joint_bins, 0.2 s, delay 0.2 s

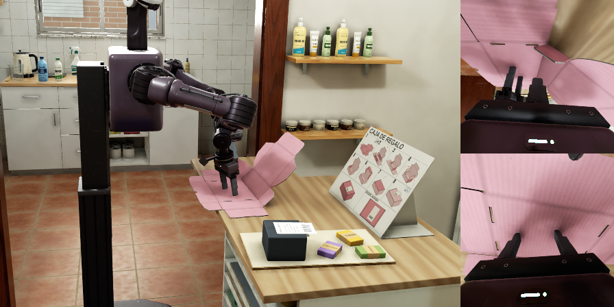R joints 78 29 -107 111 -67 -28 154, 389 -60 891, 19 5 -98, -27 96 0, 69. L joints 75 60 -98 117 -36 0 51, 439 68 979, 18 -63 -75, 98 8 16, 0. Torso joints 816. Base. Camera -73 -1846 1583, 24 93 -29, 97 -24 4

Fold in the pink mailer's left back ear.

130 129 130 130 125 129 130 161 126 125 127 147 111 113 147 0 128 128 128 128
